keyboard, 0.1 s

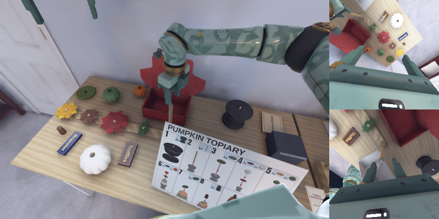R 30 409 396, -1 100 1, 61 0 79, 44. L -227 137 399, 0 100 0, -97 0 -26, 110. Base. Head -15 50. Camera 1474, 0 77 64, 100 0 0

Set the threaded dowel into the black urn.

R> a2 f5 s3
